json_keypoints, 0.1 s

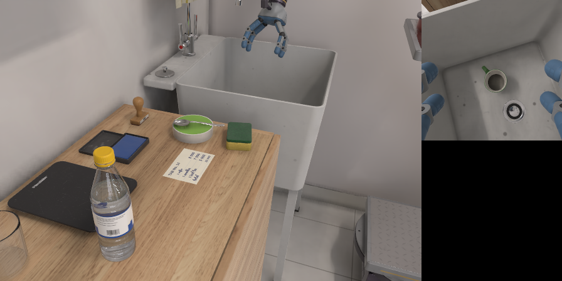R 685 38 953, 11 53 -84, 96 -27 -5, 105, tips 19 -61 147, 18 60 146, -18 60 147, -18 -61 147. Base. Camera 440 1254 1359, 28 -80 -53, -94 -34 2
{"arm": {"points": [672.0, -26.0, 1054.3, 624.9, 54.6, 956.4, 745.0, 20.7, 950.4], "thumb": [18.5, -60.7, 146.9], "index": [18.4, 60.2, 146.3], "middle": [-18.4, 60.4, 146.7], "ring": [-18.4, -60.7, 146.5]}, "base": [0.0, 0.0, 0.000]}

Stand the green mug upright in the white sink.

{"done": true}
